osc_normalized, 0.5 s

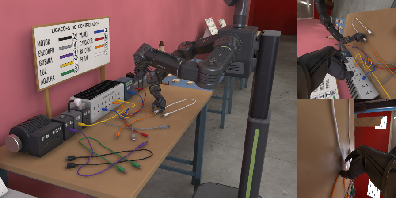R 426 148 10, 10 71 -70, -99 15 1, 17, tips 10 19 104, 13 61 105, 6 36 62, -8 34 55, -18 32 50. L 451 369 242, 57 -5 -82, 9 100 0, 18, tips 12 -18 104, 13 -60 106, 6 -37 62, -8 -34 55, -18 -33 50. Base. Camera -146 1685 652, 35 -88 -33, -92 -38 2

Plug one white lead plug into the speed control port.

[-0.001, -0.003, -0.016, 0.000, 0.000, 0.000, 0.55, 0.048, -0.001, 0.001, -0.001, -0.006, 0.006, 0.000, 0.000, 0.000, 0.000, 0.000, 0.000, 0.000, 0.000, 0.000, 0.000, 0.002, -0.001, 0.000, 0.000, 0.000, 0.57, 0.000, 0.000, 0.000, 0.000, 0.000, 0.000, 0.000, 0.000, 0.000, 0.000, 0.000, 0.000, 0.000, 0.000, 0.000, 0.000, 0.000, 0.000]
